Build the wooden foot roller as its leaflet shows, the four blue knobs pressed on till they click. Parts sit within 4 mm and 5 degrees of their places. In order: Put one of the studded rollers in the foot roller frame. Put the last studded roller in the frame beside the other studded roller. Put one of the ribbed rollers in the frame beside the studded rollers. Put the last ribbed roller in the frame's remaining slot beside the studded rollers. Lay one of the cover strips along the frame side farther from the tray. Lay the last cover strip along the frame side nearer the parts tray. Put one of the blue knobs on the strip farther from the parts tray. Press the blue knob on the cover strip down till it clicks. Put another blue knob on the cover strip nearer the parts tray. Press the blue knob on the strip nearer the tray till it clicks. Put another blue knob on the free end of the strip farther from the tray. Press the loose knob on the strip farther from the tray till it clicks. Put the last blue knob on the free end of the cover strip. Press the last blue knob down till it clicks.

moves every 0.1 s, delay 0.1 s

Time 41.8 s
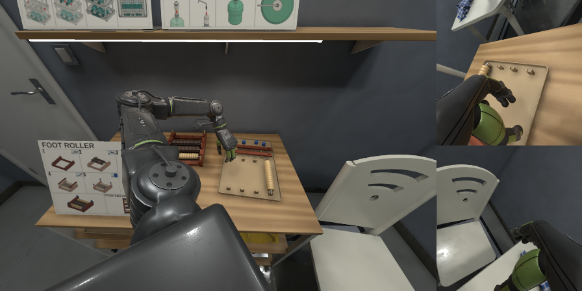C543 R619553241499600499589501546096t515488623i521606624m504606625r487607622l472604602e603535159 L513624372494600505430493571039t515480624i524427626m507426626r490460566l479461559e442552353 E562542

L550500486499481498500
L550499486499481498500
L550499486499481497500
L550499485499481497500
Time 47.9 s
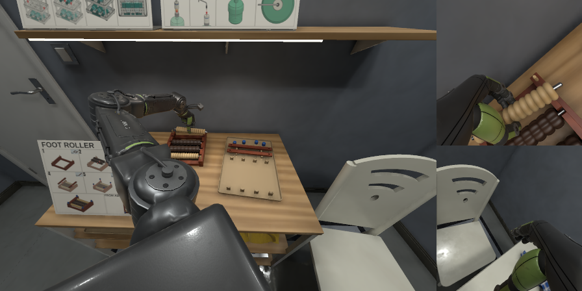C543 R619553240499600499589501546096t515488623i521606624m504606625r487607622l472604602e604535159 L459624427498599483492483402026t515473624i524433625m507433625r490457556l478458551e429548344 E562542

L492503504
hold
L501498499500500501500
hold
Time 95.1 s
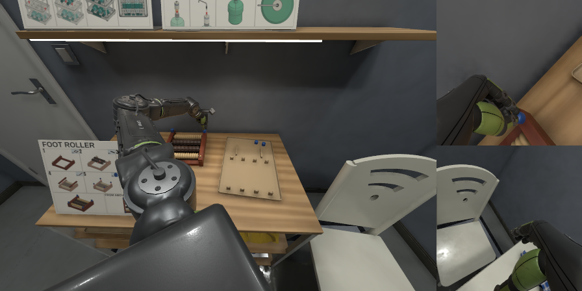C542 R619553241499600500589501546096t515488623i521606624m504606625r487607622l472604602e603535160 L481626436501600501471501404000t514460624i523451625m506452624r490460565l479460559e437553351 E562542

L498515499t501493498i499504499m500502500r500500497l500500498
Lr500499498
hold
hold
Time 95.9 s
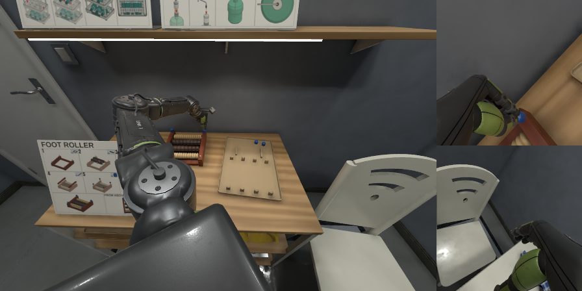C543 R619553241499600499589501546096t515488623i521606624m504606625r487607622l472604602e603534159 L480623435500600500471500404000t514460624i523453625m506451624r490459562l479460556e435553348 E562542

L518476494500509500500t501515500i501480502m501481501r500501503
L535485491500515500500t500515501i500482501m500483501r500500502l500500502
L547496491500517500500t500509500i499488499r500500502
L551503491500517500500
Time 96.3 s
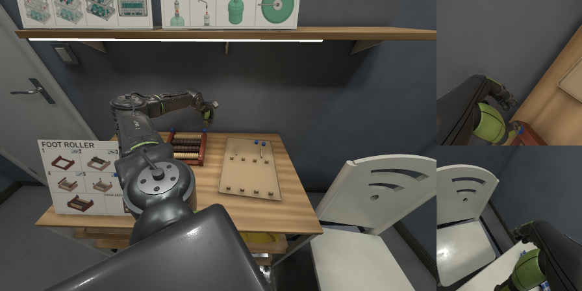C543 R619553240499600500589501546096t515488623i521606624m504606625r487607622l472604602e603535159 L493617433500600500454500411029t515475624i524432626m506431626r490460565l478461559e438553351 E562542

L552506490500516500500r500500501
L552506489500514500500
L552506489500513500500
L552506489500512499500
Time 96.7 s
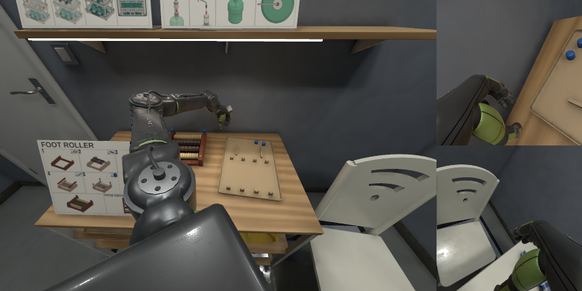C543 R619553240499600499589501546096t515488623i521606624m504606625r487607622l472604602e603534159 L516620428499600500435500424031t515476624i524430625m506430626r490460566l478460559e449554356 E562542

L551506489500511499500e532500512
L551506490501510500500e534498511
L552506490501508500500
L551507489500507500500
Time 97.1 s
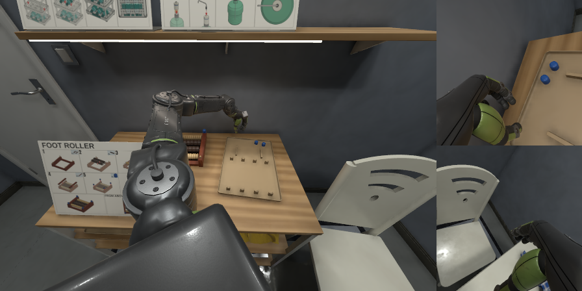C543 R619553240499600499589501546096t515488623i521606624m504606625r487607622l472604602e603535159 L538624424500600500424500435031t515476624i524430625m506430626r490460566l478460559e464554361 E562542

L550507489500506500500
L550506489500504499500
L548506490500503499500
L543506491501502500500
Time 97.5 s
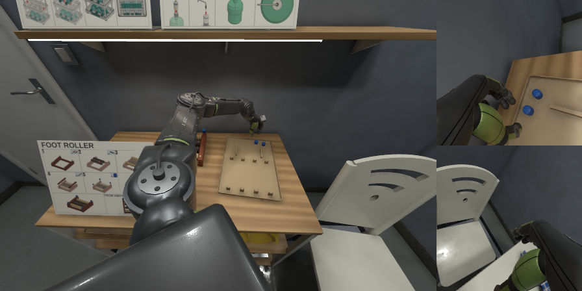C543 R619553240499600499589501546096t515488623i521606624m504606625r487607622l472604602e603535159 L560627420500600500420500440031t515476624i524430625m506430626r490460566l478460559e482557362 E562542

L533506492501501500500
L522504494
L510502497
hold
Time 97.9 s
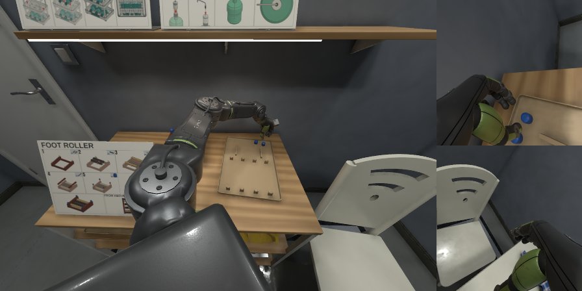C543 R618553240499600499589501546096t515488623i521606624m504606625r487607622l472604602e603534159 L570630418500600500419500441031t515476624i524430625m506430626r490460566l478460559e491560361 E562542

hold
hold
L499504499
L498511499
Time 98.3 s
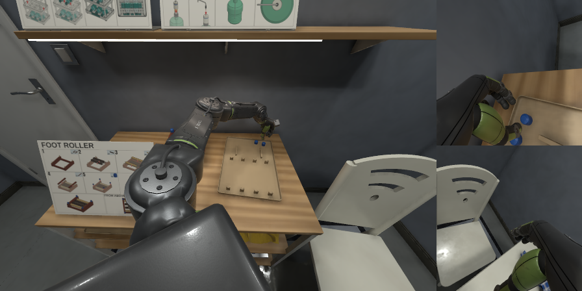C543 R618553240499600499589501546096t515488623i521606624m504606625r487607622l472604602e603534159 L570631418500600500419500441031t515476624i524430625m506430626r490460566l478460559e492560361 E562542

L499517498500501500500
L500520498
L500519499500500500500
L499516499
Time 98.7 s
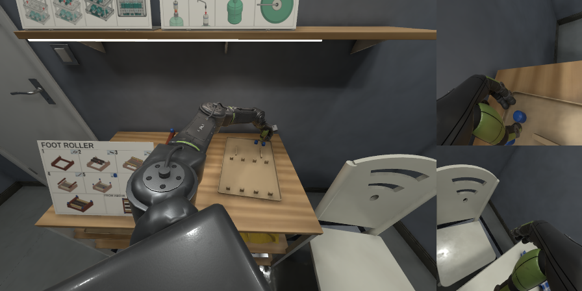C543 R618553240499600499589501546096t515488623i521606624m504606625r487607622l472604602e603534159 L570640418500600500419500441031t515476624i524430625m506430626r490460566l478460559e494565360 E562542

L500511499
L499508499
hold
hold
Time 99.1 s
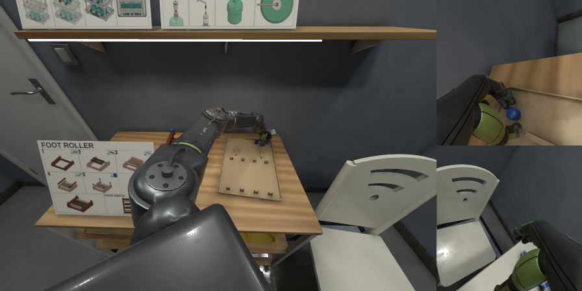C543 R618553240499600499589501546096t515488623i521606624m504606625r487607622l472604602e603534159 L570644418500600500419500441031t515476624i524430625m506430626r490460566l478460559e496568359 E562542

L500498499
Lt500495500i500505500m500506499
hold
Li500505500m500506500
Lt500496500i500505500m500505500
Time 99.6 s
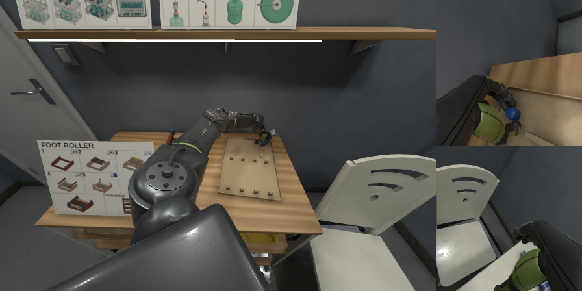C543 R618553240499600499589501546096t515488623i521606624m504606625r487607622l472604602e603534159 L570644418500600500419500441021t515472624i524435625m506436625r490460566l478460559e496568359 E562542

Li500505500m500505500
Lt500497500i500505500m500505500
Lt500499500i500501500m500501500
Lt500494498i500502499m500501499r500500499
Lt501488497i499504498m500503498r500500497l501500498
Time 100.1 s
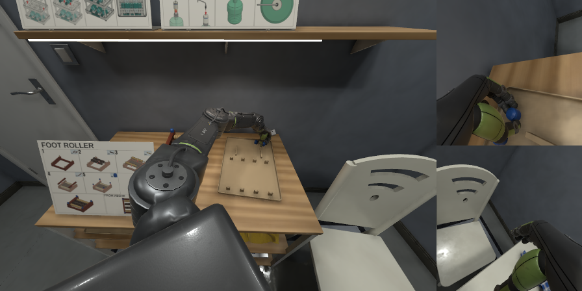C543 R618553240499600499589501546096t515488623i521606624m504606625r487607622l472604602e603535159 L570644418500600500419500441017t515471625i524439626m506440626r490460566l478460559e496568359 E562542

Lt501487496i499506498m500505497
L499491498r500500497l501500497e499493502
L499479498500501500500i499507498m499506498r500500497e495486504
L495467498500505500500i499508498r500500497l500500498e487482505
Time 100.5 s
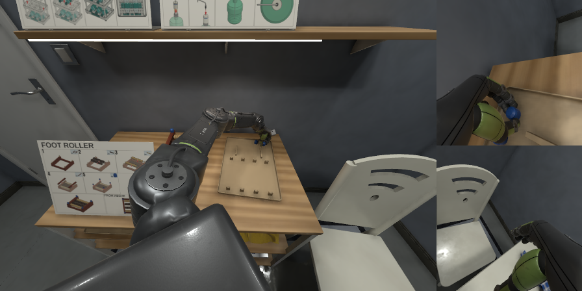C543 R618553240499600499589501546096t515488623i521606624m504606625r487607622l472604602e603535159 L570642418500600500419500441014t515468624i524438625m507440625r490460562l479460556e495565360 E562542

L488460496500510500500r500500497l500500498
L475463493500513500500
L460475489500514500500r500499497l500499498
L451486487500514500500
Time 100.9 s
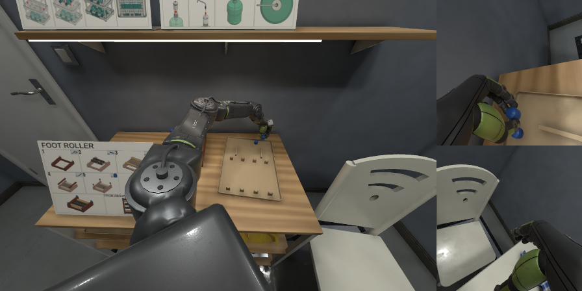C543 R618553240499600499589501546096t515488623i521606624m504606625r487607622l472604602e603535159 L562627416500600500411500454014t515469624i524439626m506441625r490460559l479460554e479558362 E562542

L448492486499515500500
L448495485499515500500t501488497r499499499l500499498
L448496485500514500500
L448497485500514500500
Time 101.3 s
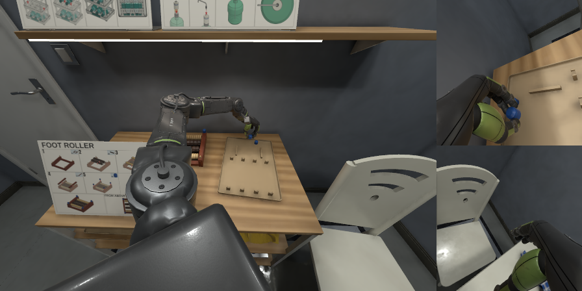C543 R619553240499600499589501546096t515488623i521606624m504606625r487607622l472604602e603535159 L541624411500600500403500475014t515469624i524439626m506441625r490458557l478459552e458556359 E562542

L447498485499515500500r500499499
L447498486499515500500
L448498486500514500500
L448499486500514501500e472494486
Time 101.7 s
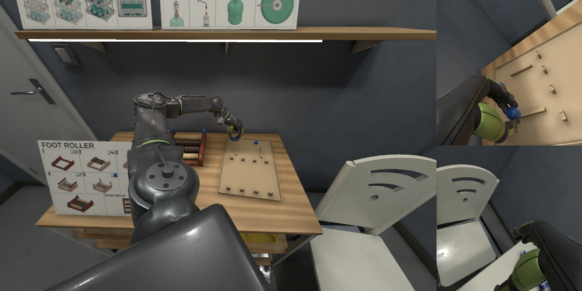C543 R619553240499600499589501546096t515488623i521606624m504606625r487607622l472604602e603535159 L518623405501600500400501496014t515469624i524439626m506441625r490458556l478459551e443553354 E562542

L447499486499514501500e474496486
L448498486499515500500e476497486
L448497486500515500500
L448498486500514500500
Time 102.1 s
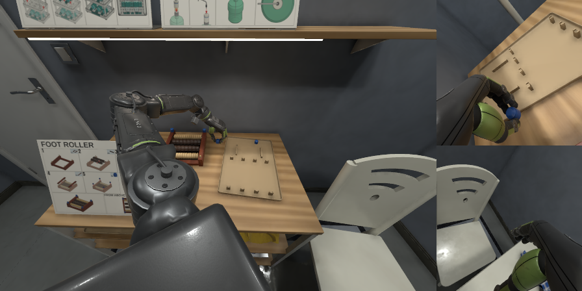C543 R619553241499600499589501546096t515488623i521606624m504606625r487607622l472604602e603534159 L496623399501600500402501518014t515469624i524439626m506441625r490458556l478459551e432551347 E562542

L448498486499514501500
L448498486499514501500
L449498486500514500500
L448498486500514500500
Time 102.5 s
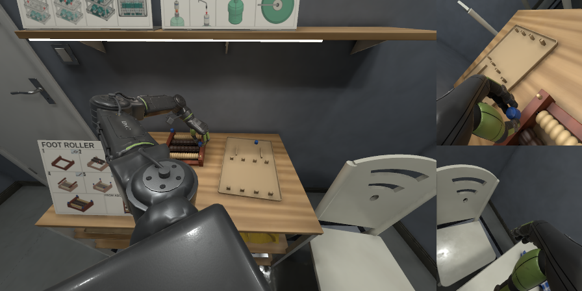C543 R619553240499600499589501546096t515488623i521606624m504606625r487607622l472604602e603535159 L473622394500600500407500538014t515469624i524439626m506441625r490458556l478459551e425549341 E562542

L449498486500515501500
L449498486500515501500
L449498486500514501500
L451498487500514501500
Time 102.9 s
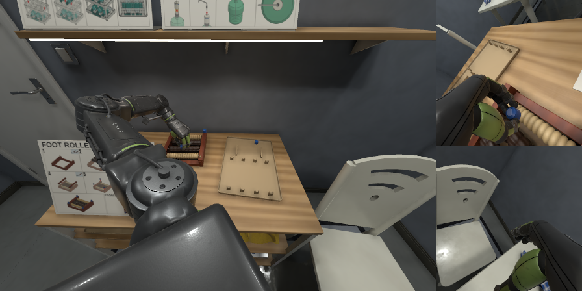C543 R619553240499600499589501546096t515488623i521606624m504606625r487607622l472604602e603535159 L450622388500600500418500557014t515469624i524439626m506441625r490458556l478459551e421548336 E562542

L454498488500513500500
L461498489500511500500
L471499492500508501500
L484499495500505501500
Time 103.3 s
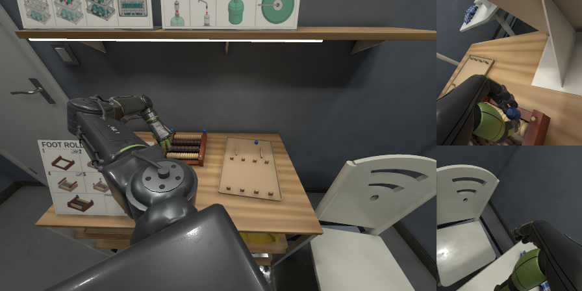C543 R619553240500600499589501546096t515488623i521606624m504606625r487607622l472604602e604535159 L432622383501600500429500570014t515469624i524439626m506441625r490458556l478459551e420548335 E562542

L494499498
hold
hold
hold
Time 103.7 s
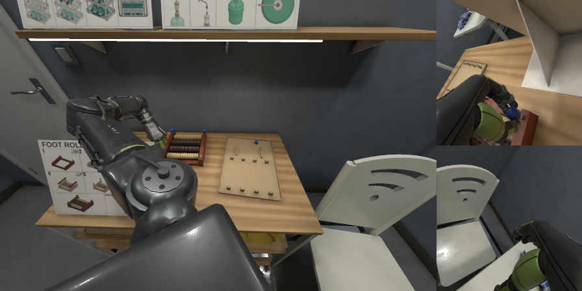C543 R619553240500600499589501546096t515488623i521606624m504606625r487607622l472604602e604535159 L429622383500600500431500573014t515469624i524439626m506441625r490458556l478459551e420548335 E562542

hold
hold
L502499499i498508497m500504498
hold
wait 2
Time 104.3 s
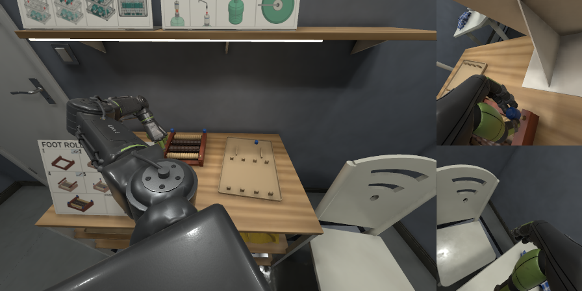C543 R619553240500600499589501546096t515488623i521606624m504606625r487607622l472604602e604535159 L429622383500600500431500573014t515469624i524439625m506441625r490458556l478459551e420548335 E562542

L501506500
L501512500
L501512500
L501509500
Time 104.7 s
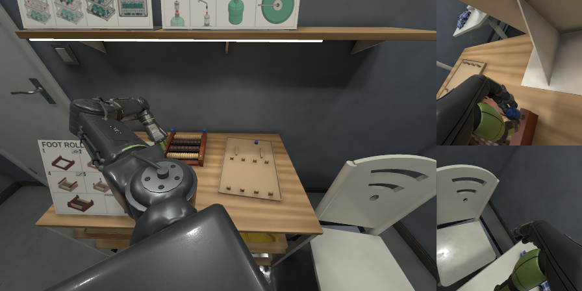C543 R619553240500600499589501546096t515488623i521606624m504606625r487607622l472604602e604535159 L429625383500600500431500572014t515469624i524439625m506441625r490458556l478459551e421550336 E562542

L501507499
L501507499
L500506499
L500505500
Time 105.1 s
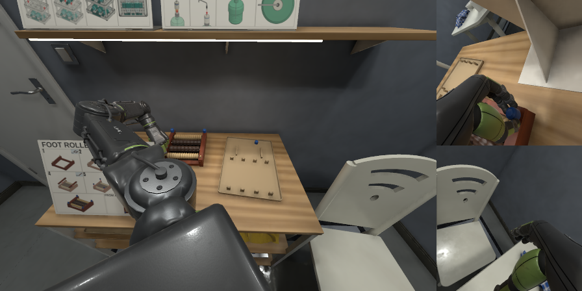C543 R619553240500600499589501546096t515488623i521606624m504606625r487607622l472604602e604535159 L429629383500600500431500573014t515469624i524439625m506441625r490458556l478459551e422552337 E562542

L500503500
hold
hold
hold
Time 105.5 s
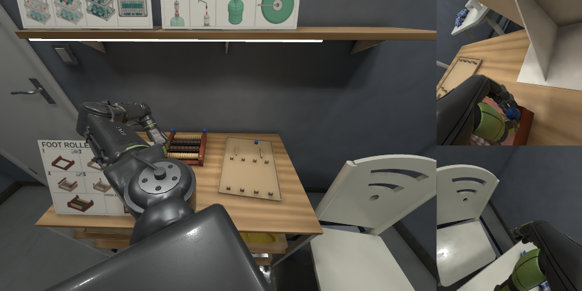C543 R619553241499600499589501546096t515488623i521606624m504606625r487607622l472604602e603535159 L429631383500600500431500572014t515468624i524439625m506440625r490458556l478459551e422552337 E562542

Lt500494499i499504499m500502500
Lt500501500i500501500m500501500
Lt500502500i500498500m500498500
Lt500504500i500496500m500496500
Lt500506500i500494500m500493500r500501502l500501501
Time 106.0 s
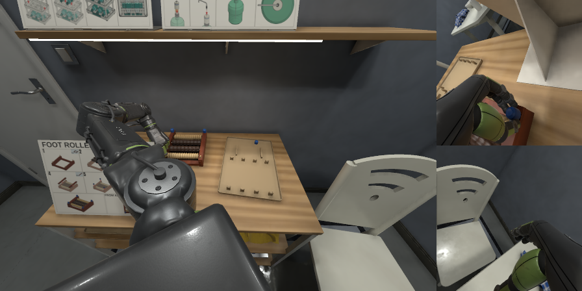C543 R619553241500600499589501546096t515488623i521606624m504606625r487607622l472604602e604535159 L429631383500600500431500572018t515470624i524437626m506438625r490458556l478459551e422552337 E562542

L501499499t500504500i500495500m500493500r500503503l501503503
Lm500496500r500501506l501502505
Lr500501504
L501496499r500500503l500500502
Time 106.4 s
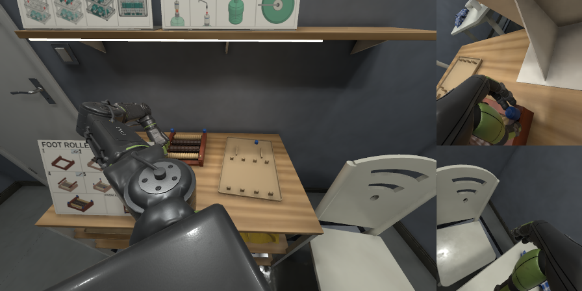C543 R619553240500600499589501546096t515488623i521606624m504606625r487607622l472604602e604535159 L429631383500600500431500572029t515475624i524431626m506431625r490460561l479461555e422552337 E562542

L500491499r500500502l500500502
L500486499t500495500i500506500m500505500r500500504l500500504
L500483498
L500487498i500506500m500505500
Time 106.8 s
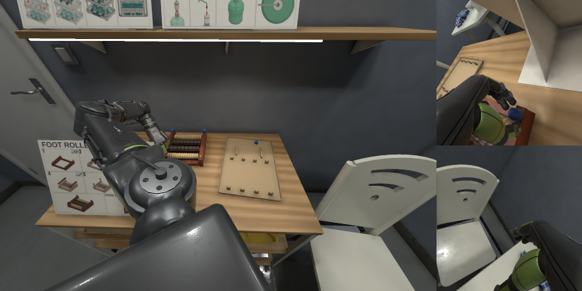C543 R619553240500600499589501546096t515488623i521606624m504606625r487607622l472604602e604535159 L429627383500600500431500572023t515472624i524434626m506434625r490460565l478461559e420550336 E562542

L500494499t500496500i500506500m500505500
Lt500496500i500506500m500505500
Lt500496500i500507500m500505500
Lt500496500i500507500m500505500
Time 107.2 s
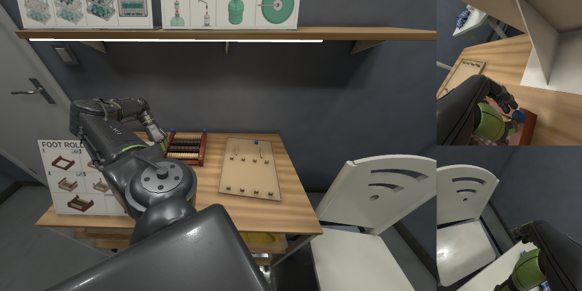C543 R619553240500600499589501546096t515488623i521606624m504606625r487607622l472604602e604535159 L429625383500600500431500572011t515467624i524442626m506440626r490460566l478461560e420550335 E562542

L501500499t500496500i500507499m500505500
Lt500496500m500505500
L501500499t500496500m500505500
L501501499t500496500
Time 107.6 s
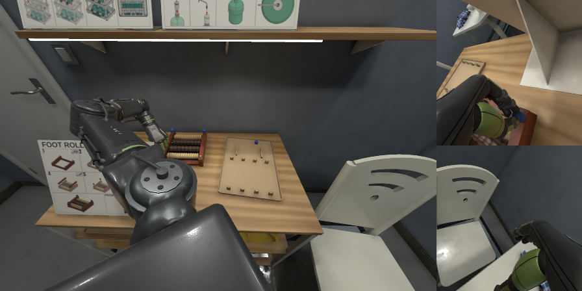C543 R619553240500600499589501546096t515488623i521606624m504606625r487607622l472604602e604535159 L429625383500600500431500572000t515463624i524450625m506447626r490460566l478461560e420550336 E562542

L501503499t500495500
L500504500t500497499i499501500m500502499
L500507500t501489496i498506498m500505498r500500498l501500498
L500509500t502479490i497511495m499509495r500500497
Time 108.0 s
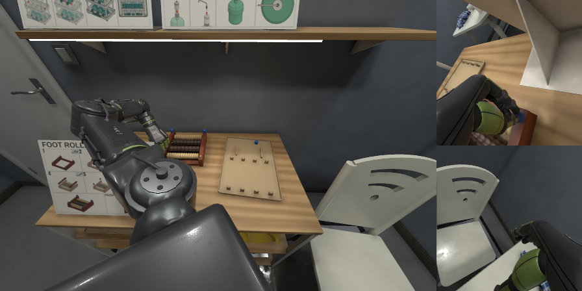C542 R619553241499600500589501546096t515488623i521606624m504606625r487607622l472604602e603535160 L429626383500600500431500572000t515460624i524449625m506451624r490460566l478461560e421551336 E562542

L499511501t503474488i496513494m499511494r500500497l501500497
L500513501t502480492i497510496m500508497r500500497
L501515502t503486495i498508497m500504499r500500497l500500497
L501516502499501501500t502492497i500505498m500501500
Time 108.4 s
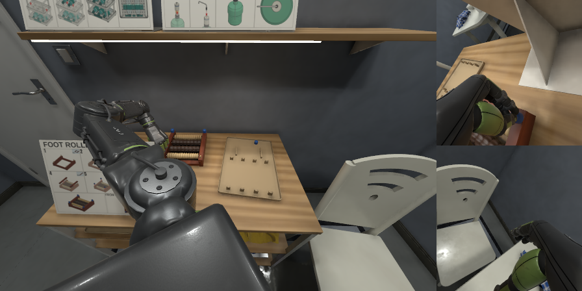C542 R619553241499600500589501546096t515488623i521606624m504606625r487607622l472604602e603535161 L429627384500600501431500572000t514459624i523451625m506454623r490460562l479461556e421551338 E562542

Lt501494498i500503499m500500501r500499499l500499499
L499502503500500500500r500499500
Li499503499r500499501l500500501
Lt500493498
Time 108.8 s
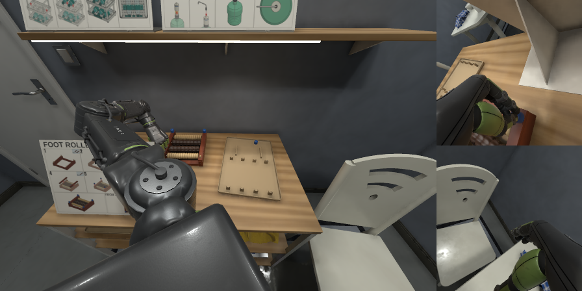C542 R619553241499600499589501546096t515488623i521606624m504606625r487607622l472604602e603535160 L428626384500600501431500573000t516459624i524451625m506453624r490459561l479460555e420551337 E562542

L501503501500500500500t500492497m500501499
Lt500491497i498504498
Lt500490497i498505498m499502499
L501502501t500489496m499502499r500500499l500499499
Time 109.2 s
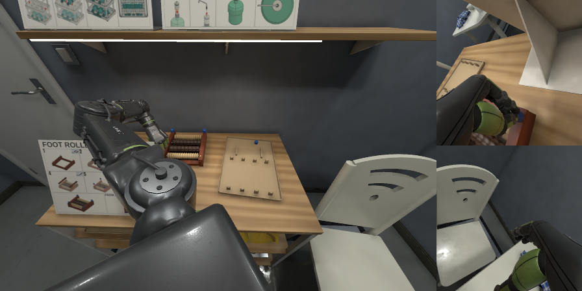C542 R619553241500600500589501546096t515488623i521606624m504606625r487607622l472604602e603535160 L428626383500600500431500572000t516458624i524450625m506453624r490459561l478461556e421551337 E562542

L501501501t501488495i498506497m500503498
L501500500t501487495i498507497
L501499500t501487495m499504498r500499499l501500499
L501498500t500494498i499504499m499501500r500500497l501499498
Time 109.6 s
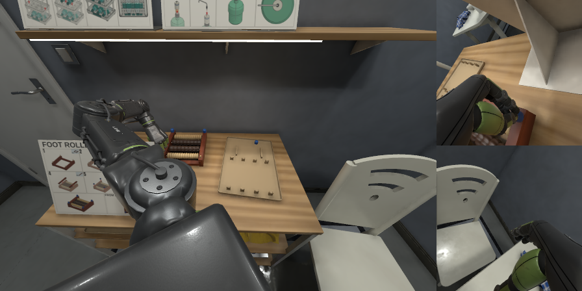C543 R619553241500600499589501546096t515488623i521606624m504606625r487607622l472604602e604535159 L429626383500600500431500572000t516457623i524450625m506452624r490459561l478460555e421551336 E562542

L501495500t500500499i500501500m499498501r500499497
L501488499t500501500i500500499m500497501l500500499
L501478498t499507500i501494500m500491501r500500502l500500501
L507475501500499500500t499514501i502485501m501483502r499501504l501502503
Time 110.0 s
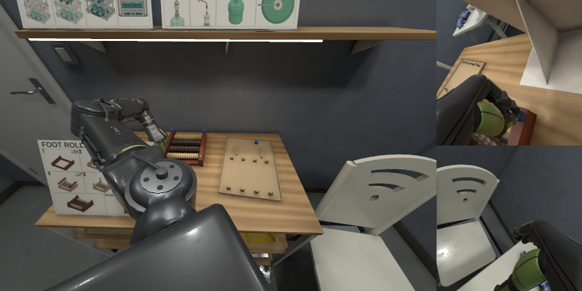C543 R619553240500600499589501546096t515488623i521606624m504606625r487607622l472604602e604535159 L429623383500600500431500573000t516459623i524449625m505450625r490458558l479459553e420549334 E562542

L524480506500496500500t500517501i500483501m501481501r500503505l500502506
L540489512500494500500i499487500r500503504l500501505
L549497515500494500500t500506500r500501503
L552502515500493500500t500501500m500499499
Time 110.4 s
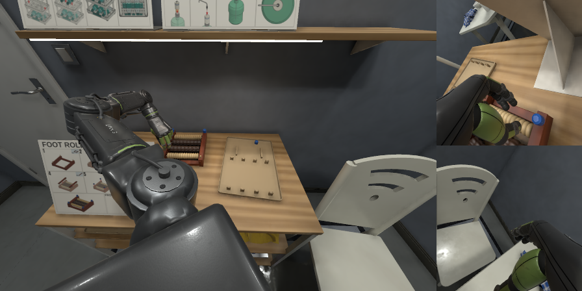C543 R619553240500600499589501546096t515488623i521606624m504606625r487607622l472604602e604535159 L441616387500600500427500568030t515476624i524431626m506430626r490461564l479461559e422548337 E562542

L551503515500492500500r500499501
L551503515500492500500r500499501
L551504514500491500500r500499501
L550504514501490499500
